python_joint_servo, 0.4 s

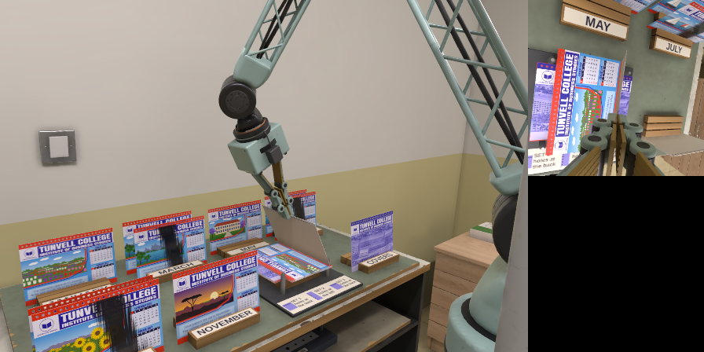R joints -21 24 124 -36 49 49, 588 58 205, 0 -47 -88, 0 -88 47, 0. Torso joints 157. Camera -147 731 498, 76 -62 -20, -63 -78 2
arm.servo_j([-0.371, 0.424, 2.157, -0.621, 0.849, 0.851])
arm.gripper.move(0.000)
torso.move(0.157)

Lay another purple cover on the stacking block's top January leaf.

arm.gripper.move(0.026)
